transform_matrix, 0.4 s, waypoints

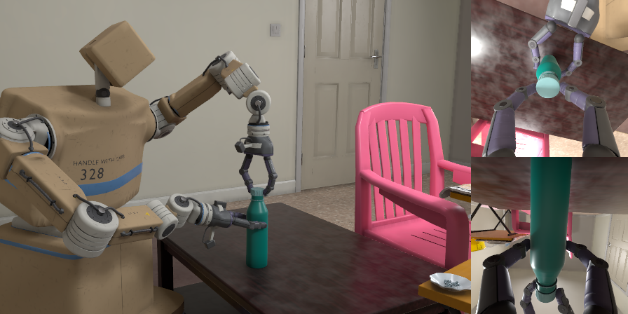R 503 168 508, 54 80 -26, -83 56 0, 52, tips 0 -37 146, 0 32 146. L 508 176 599, 0 -1 -100, -98 21 0, 32, tips 0 23 146, 0 -26 146. Camera 1069 -1024 919, -46 87 -17, 89 46 0
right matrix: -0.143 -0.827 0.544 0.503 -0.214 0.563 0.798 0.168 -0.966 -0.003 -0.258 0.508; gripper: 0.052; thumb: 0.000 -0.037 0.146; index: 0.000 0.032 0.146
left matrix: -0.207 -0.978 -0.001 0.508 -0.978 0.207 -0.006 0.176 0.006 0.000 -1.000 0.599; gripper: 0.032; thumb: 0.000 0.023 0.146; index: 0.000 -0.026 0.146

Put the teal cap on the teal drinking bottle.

right matrix: -0.143 -0.827 0.544 0.503 -0.215 0.563 0.798 0.168 -0.966 -0.003 -0.258 0.508; gripper: 0.037; thumb: 0.000 -0.008 0.138; index: 0.000 -0.007 0.130
left matrix: -0.207 -0.978 -0.001 0.508 -0.978 0.207 -0.006 0.176 0.006 0.000 -1.000 0.591; gripper: 0.017; thumb: 0.000 0.011 0.143; index: 0.000 -0.008 0.141
